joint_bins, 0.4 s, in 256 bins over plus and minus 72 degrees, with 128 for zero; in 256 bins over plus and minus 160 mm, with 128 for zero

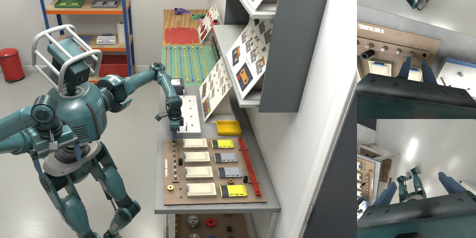R joints 150 58 -111 100 -53 114 -118, 349 -306 402, 0 0 -100, -30 -95 -1, 110. L joints 112 94 -120 132 -97 86 -104, 295 372 74, 0 1 -100, -61 79 1, 29. Torso joints 395. Base. Camera 1092 -704 1094, -48 67 -56, 81 59 1

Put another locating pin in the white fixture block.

128 128 128 128 128 128 128 255 125 123 126 127 126 122 132 55 128 128 128 128
